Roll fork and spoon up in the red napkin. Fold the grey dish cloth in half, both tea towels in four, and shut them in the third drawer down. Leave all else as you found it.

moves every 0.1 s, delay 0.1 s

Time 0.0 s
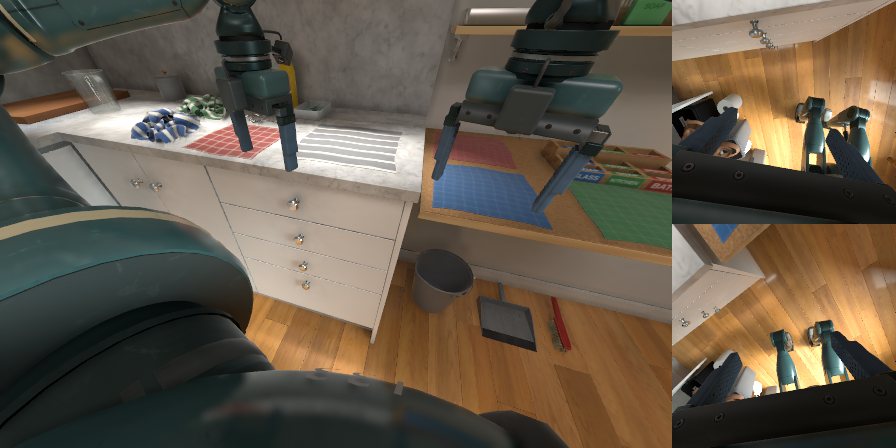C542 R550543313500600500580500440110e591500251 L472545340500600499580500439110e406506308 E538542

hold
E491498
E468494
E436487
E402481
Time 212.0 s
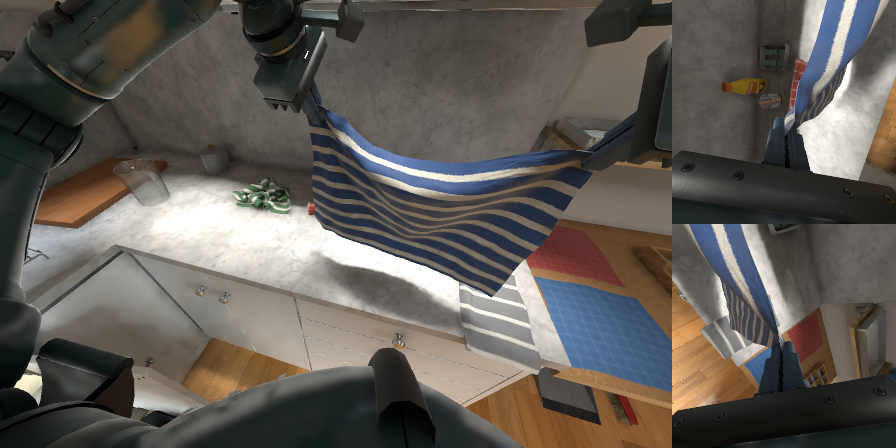C543 R579532313525581553533441574002e628509247 L494533352524581554467559426002e414521310 E512542

hold
hold
hold
hold
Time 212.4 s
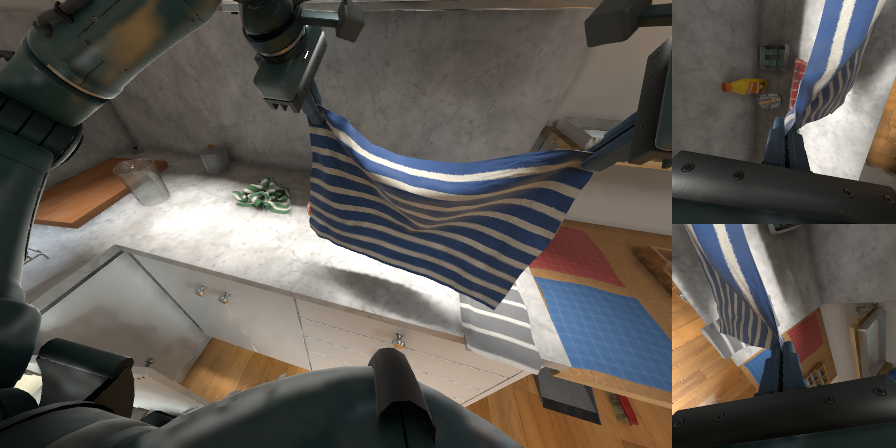C543 R579532313525581553533441574002e628509247 L494533352524581554467559426002e414521310 E512542

R500501506 L499502504
R500503512500499500500 L498504509500499500500
R500505516 L497505512
R500505516500499500500 L497505512500499500500
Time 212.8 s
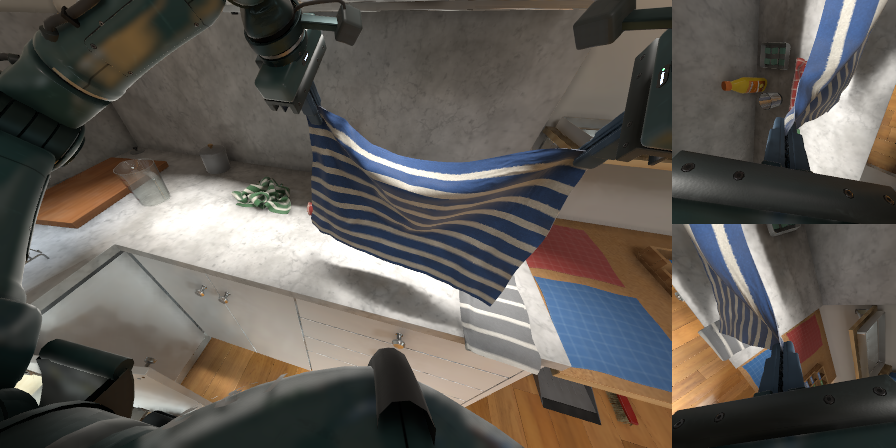C543 R579533316524581553532442574002e627509248 L494534354524581554468559426002e414522310 E512542

R500505516500498500500 L497504512500498500500
R500505517 L496505513
R501506519501498500500 L497506514501499500500
R500506521 L496506516501498500500
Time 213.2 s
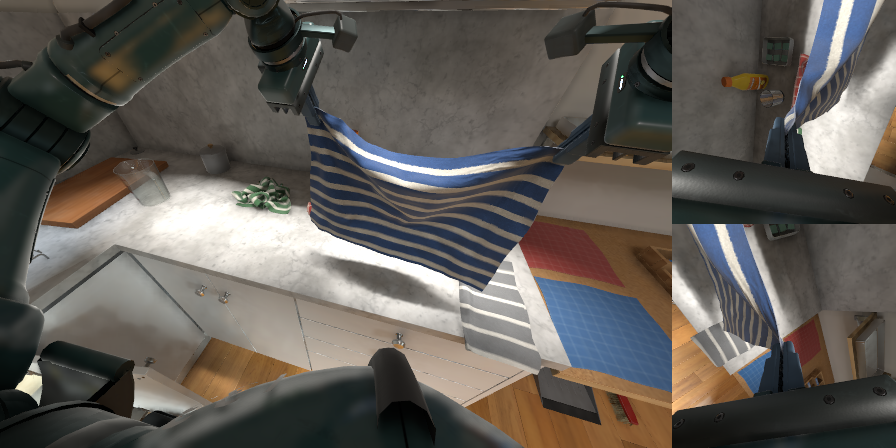C543 R578536323523581554531442575002e626510252 L492536359523581554470559425002e414523311 E512542

R500506521500498500500 L496506516
R500506522500498501500 L496506516500498501500
R500507523500498501500e495501510 L496507517500498501500
R500508524500498500500e494500511 L496507518500498500500
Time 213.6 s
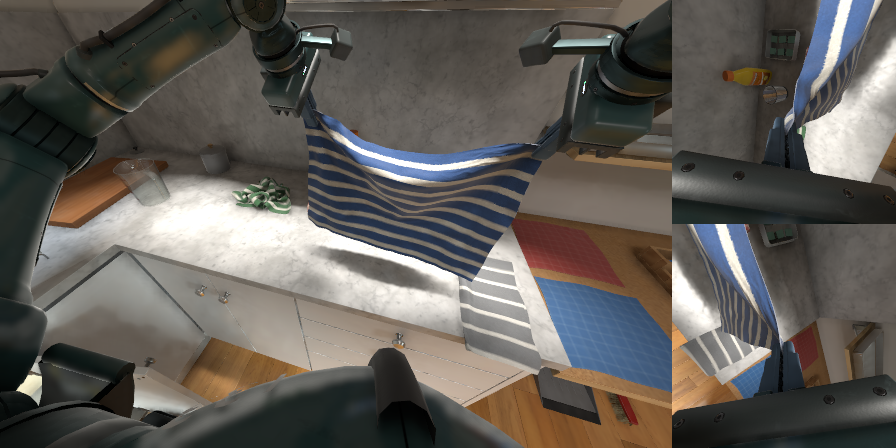C543 R578538333521581554529442576002e625511256 L490538366521581555471559424002e415525311 E512542

R500507524501498500500e494501511 L495507518500498500500
R500507524500498500500 L495507518500498500500
R500506524500498500500 L496507518501498500500
R500507523501498500500 L496507517501498500500
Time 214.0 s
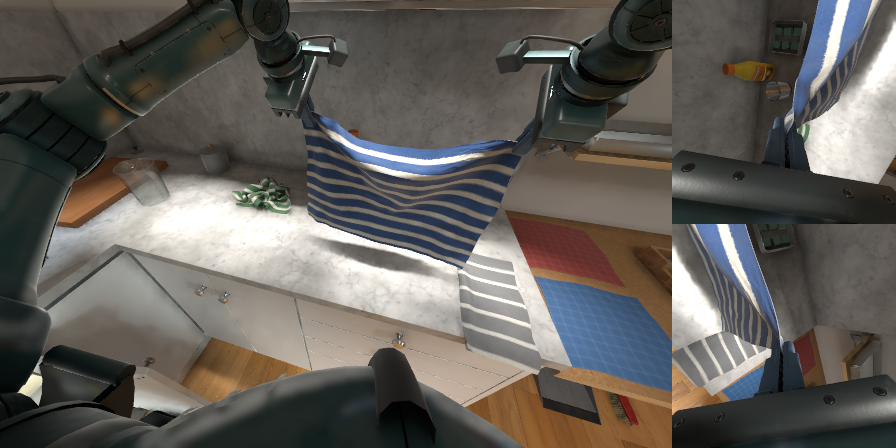C543 R578541343519581555526442577002e622511261 L488541374519581556474559423002e416526312 E512542

R500507522501498500500 L495507516500498500500
R501506520500498500500 L496506515500498500500
R501506519500498500500 L497505514500498500500
R500506518500498500500 L497505513
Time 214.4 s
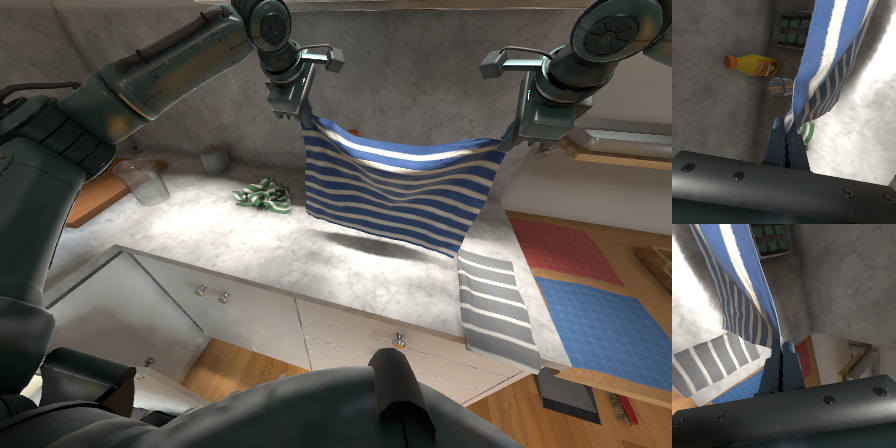C543 R578544352518581556524442577002e619513266 L487544381517581556476559423002e417528313 E512542

R500505517 L497505513500499500500
R500504516500499500500 L496505512501498500500
R500504514501498500500 L496504511
R500504513 L498504509500499500500
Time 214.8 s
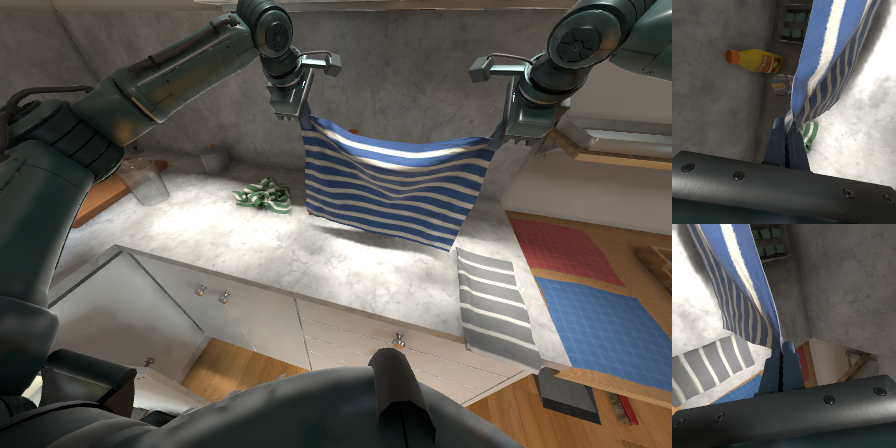C543 R578547360516581556522442578002e616515270 L485546386516581557478559422002e419529314 E512542

R500502508 L499502506
hold
hold
hold
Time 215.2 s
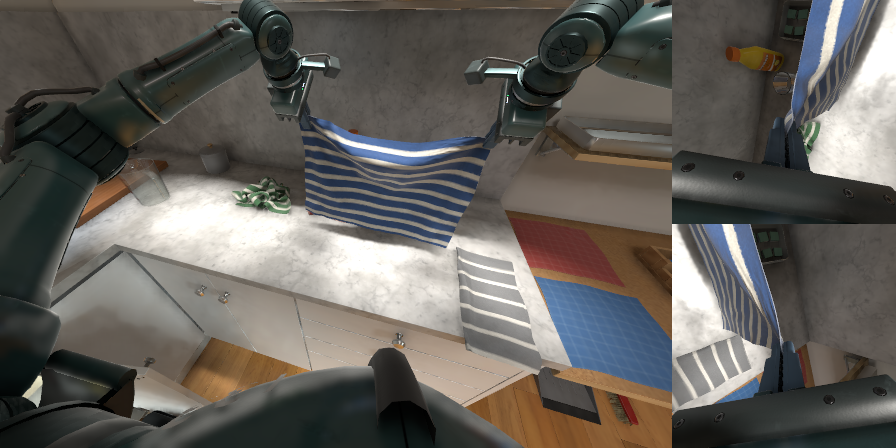C543 R578547362516581557521441578002e615515272 L485547388516581557478559422002e420530314 E512542

hold
hold
hold
hold
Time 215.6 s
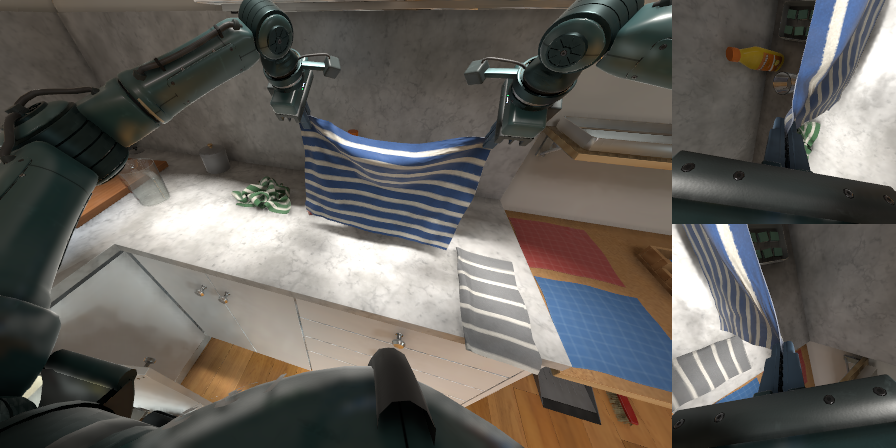C543 R578547362516581557521441578002e615515272 L485547388516581557478559422002e420529314 E512542

L501499500
hold
hold
hold
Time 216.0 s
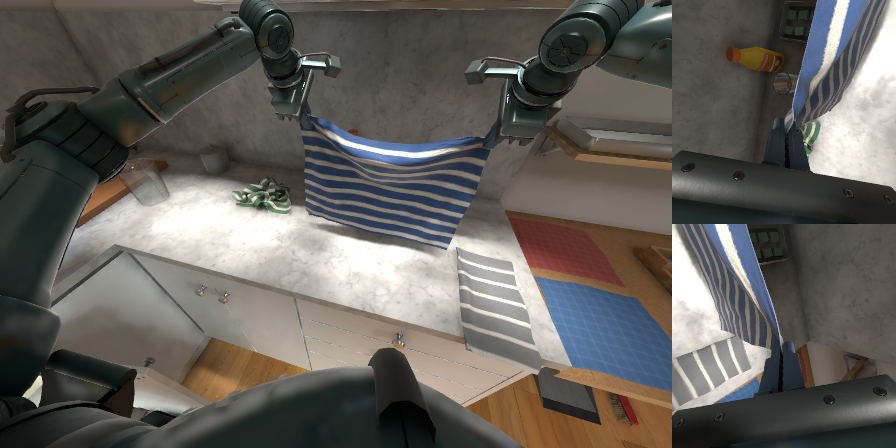C543 R578547362516581557521441578002e615515272 L485547388516581557478559422002e420529315 E512542

hold
hold
hold
hold
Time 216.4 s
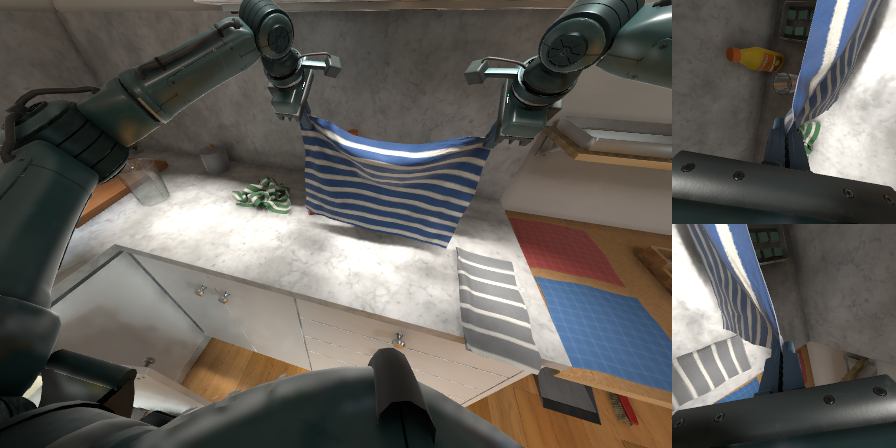C543 R578547362516581557521441578002e615515272 L485547388516581557478559422002e420529315 E512542

R505501511e495498505 L500506505
R509503522499500500500e491500510 L500512511
R509505525e490503512 L500516513
R507507520e493505509 L500516511
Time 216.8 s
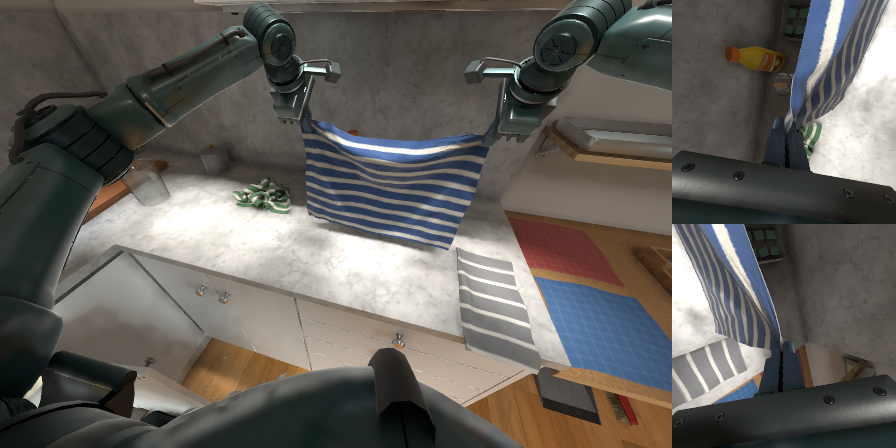C543 R580549369516581556521442579002e612516275 L485551391516581557478559422002e421531315 E512542

R505508513e496505506 L500515508
R504509508 L500514505
R502511503500500501500 L500516503
R500514499 L499516501
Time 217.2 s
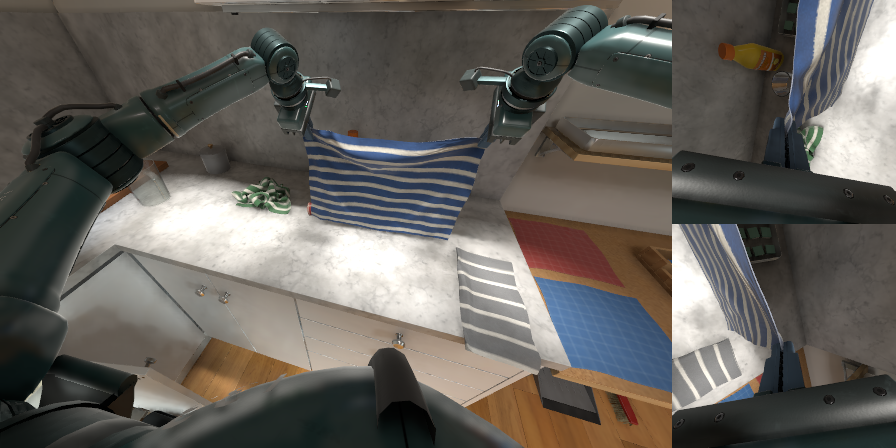C543 R582552373516581556521442578002e611518277 L485557394516581557478559422002e421534316 E512542

R498517494500500500500 L499516498
R497518490 L498516496e495504499
R496517488 L498516494
R496515487 L498516492
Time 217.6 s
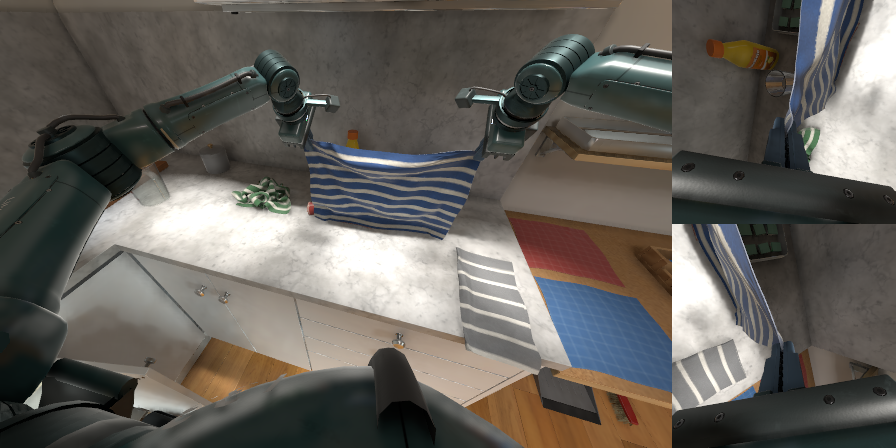C543 R581559370516581556521441578002e613520276 L484564393516581557479559422002e420536315 E512542

R495513485501500500500 L497515489
R495513484e509501491 L496514488
R495513483 L496513487501500500500
R495513483500500500500 L496513486
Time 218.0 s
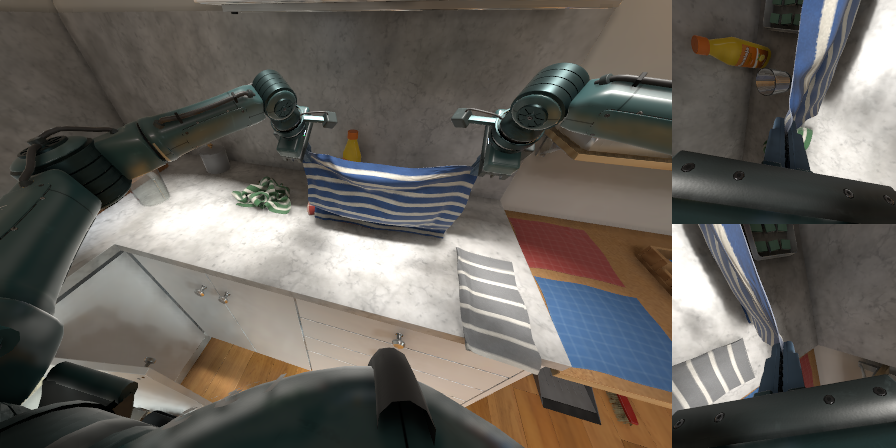C543 R579565364516580557521441577002e617522273 L483570388516581557479559422002e415539313 E512542

R495514484 L496513485
R495515484501500500500 L496513485501500500500
R495516484 L496514486
R496516484 L496514486501500499500
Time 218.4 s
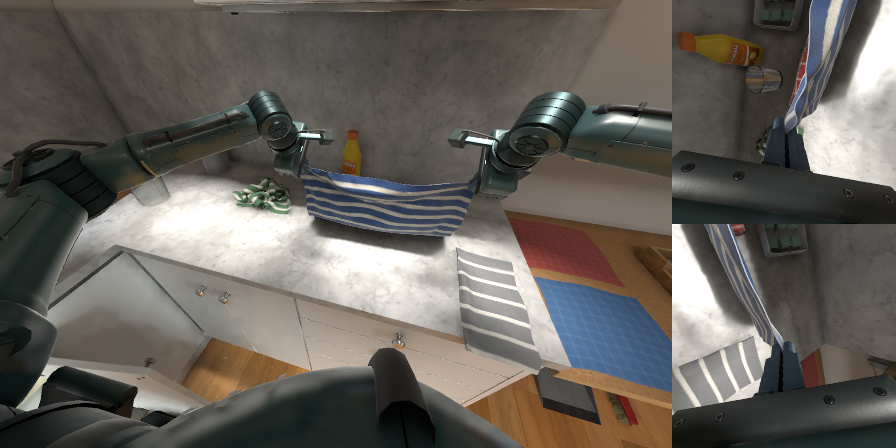C543 R577571357516580558521440577002e620524270 L481576382516580558479560423002e410542311 E512542

R496516485500500500500 L496514486
R495515485501500499500 L496514486
R494516484 L496514486501500500500
R495516484501500500500 L496515486
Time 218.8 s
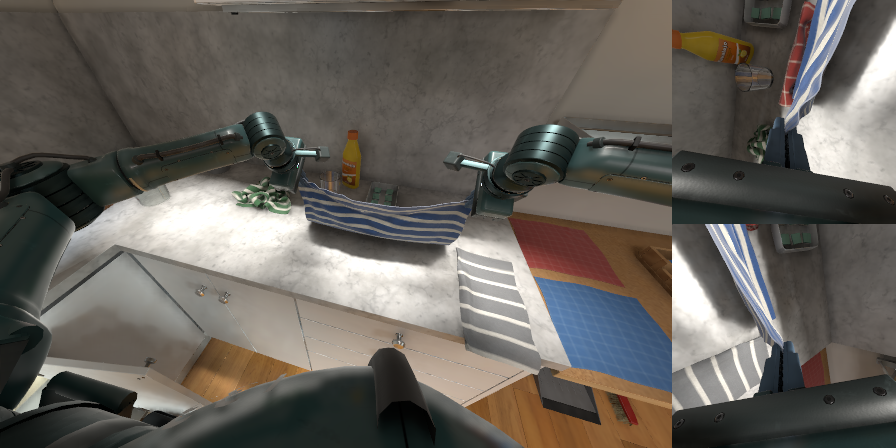C543 R575578350516579559521439576002e622527268 L480582376516579559479561424002e406545308 E512542

R496517484501500500500e504504495 L496515486501500500500
R495517484 L496515486501500500500
R495516484501500500500 L495515486
R495517484 L495515486501500499500
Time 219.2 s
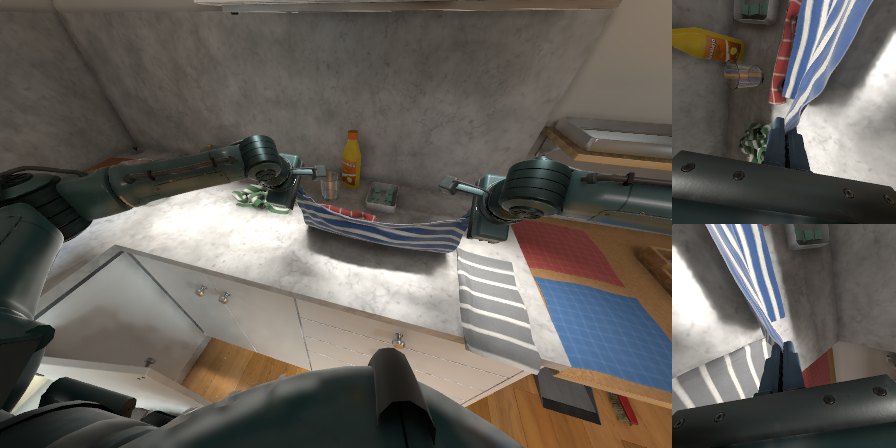C543 R573585343516578560520437575002e624529266 L478588370516578560480563425002e402548305 E512542

R495517484501500499500 L496514485502501499500
R495516484501500499500 L496515485
R495516483 L496515486501500500500
R495516483501500500500 L496515486
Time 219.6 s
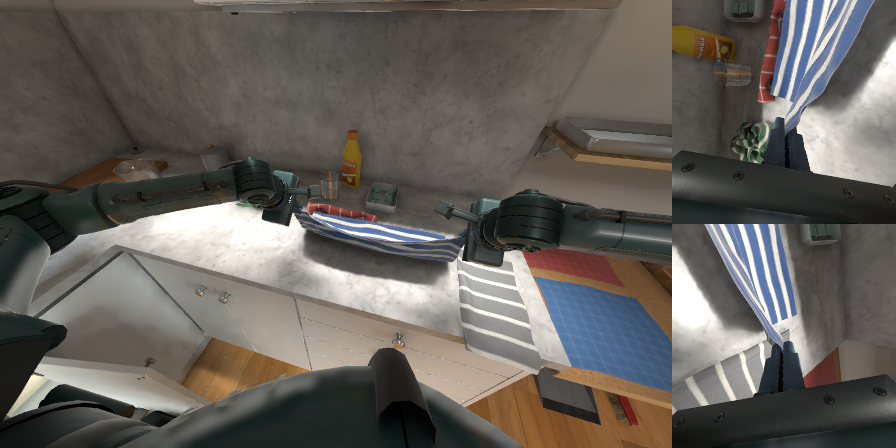C543 R571593335517577562520436574002e626534264 L476595363517577562480564426002e397551300 E512542

R495516484 L496514486501500500500
R495516484501500500500 L496514486501500500500
R495516484501500500500 L495514486501500500500
R495515484501500499500e500507501 L496514486501500499500
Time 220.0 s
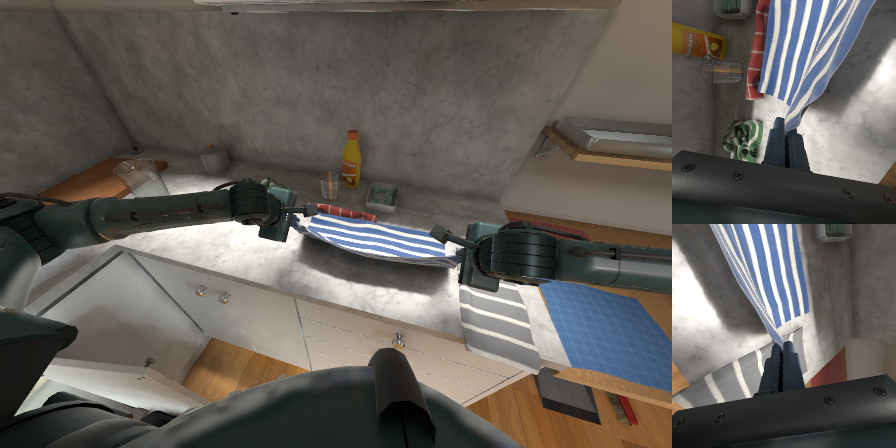C543 R569599329517576563520435573002e627537264 L475601358517576563480565427002e395553298 E512542

R496514484501500499500e499506502 L496514486502500499500e494503493
R495514484e500508501 L496514486
R495515484501500500500e499510501 L496513486501500500500e497502496
R496514485502500500500 L496513487501500500500e494505493
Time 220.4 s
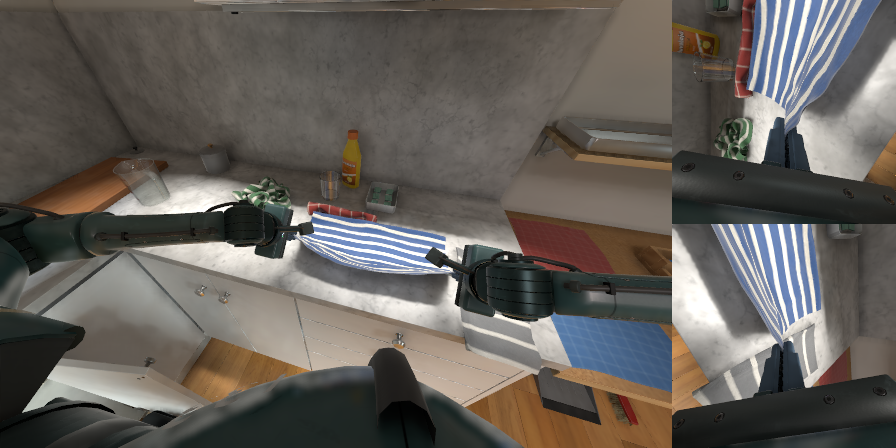C543 R568604322517575564520434572002e627540264 L473606352518574564481567428002e392554295 E512542

R496514485 L496513488
R495513485501500499500 L496513487501500500500
R495514485501500499500 L496513487502500500500
R496513485 L496512487
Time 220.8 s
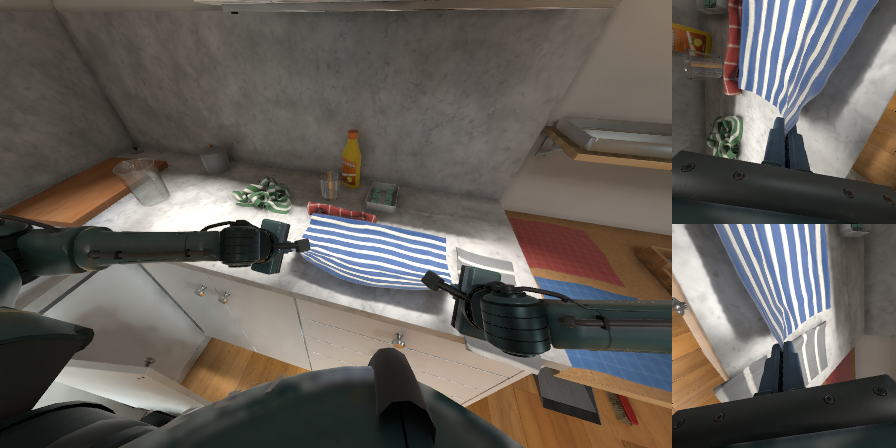C543 R566610316518573566519432571002e626544265 L472612346518573566481568429002e390557292 E512542

R496513485501500500500 L496512487501500499500
R496513485 L497512488501500499500
R495513486501500500500 L497512488
R495512486502501499500 L497512488502500500500
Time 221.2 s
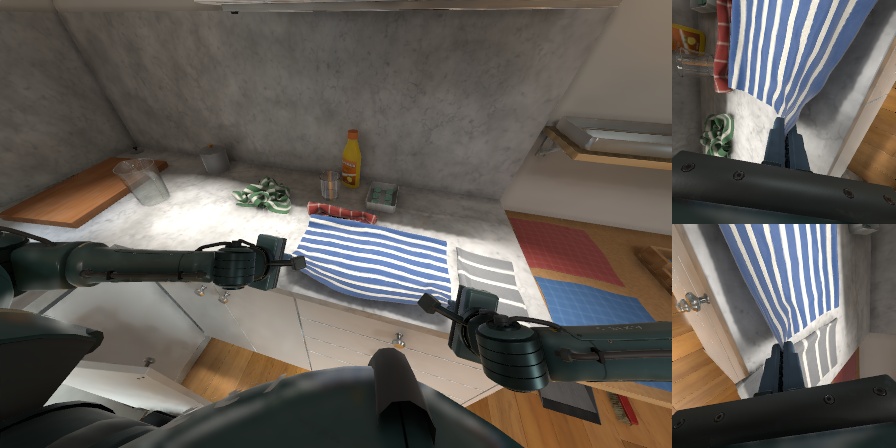C543 R564616309518573566519431570002e625549265 L470617341518572567481569430002e389559289 E512542

R496512486 L496512488
R496512486501500500500 L496512488
R496512486501500500500 L497511488501500500500
R496512486 L497511488
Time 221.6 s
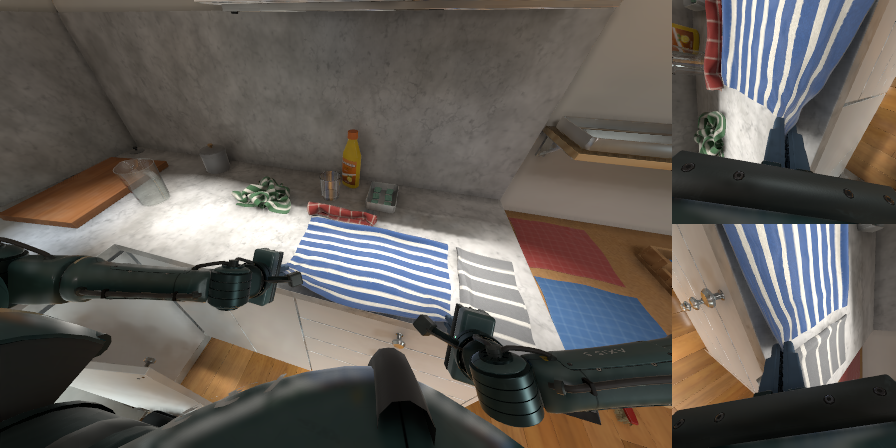C543 R562621304518571568519430569002e624555266 L469622336518571568481570432002e387561287 E512542

R496512486501500500500 L496511489501501499500
R496511487e494510503 L497510490501501499500
R497507492501500500500 L498506493501500500500
L499502497
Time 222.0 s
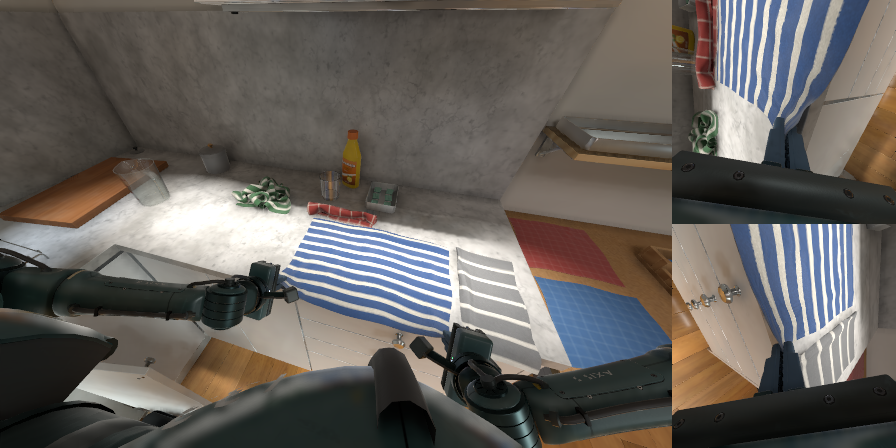C543 R561626298518570569519429568002e622561267 L468626331519570569481572433002e386563284 E512542

hold
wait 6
R500500499
hold
hold
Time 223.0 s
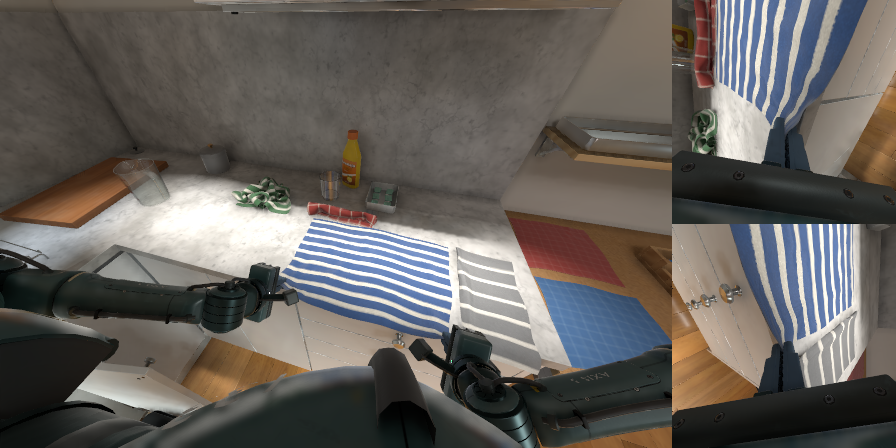C543 R561626298519570569519429567002e621561267 L467626331519570569482572433002e386563284 E512542

hold
hold
R500500500500500500524 L500500500500500500524
hold
hold
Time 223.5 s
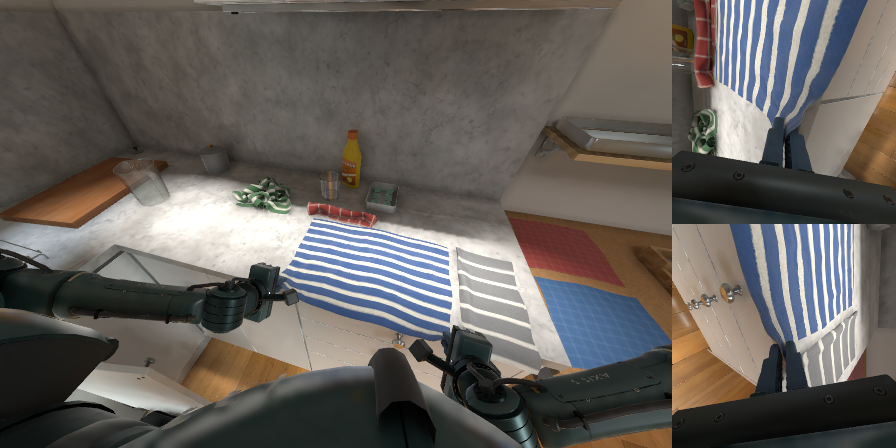C543 R561626297519570569519429567011e621561267 L467626331519570569482572433009e386563284 E512542

hold
hold
hold
hold
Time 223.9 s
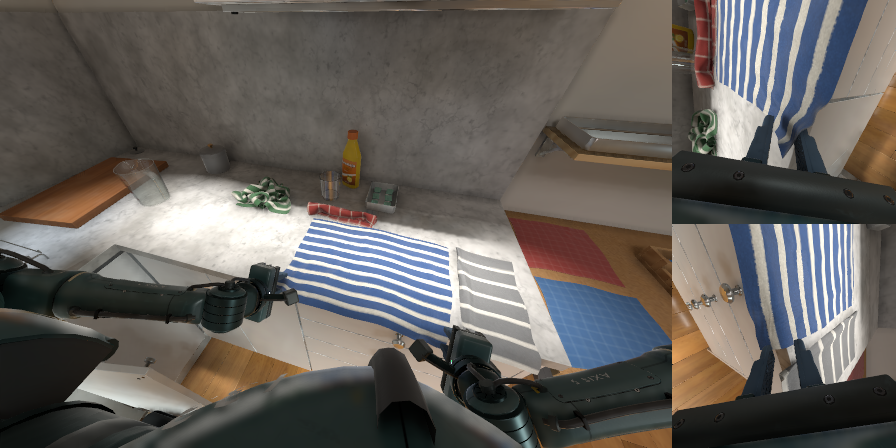C543 R561626297519570569519429567026e621561267 L467626331519570569482572433026e386563284 E512542

hold
hold
hold
hold
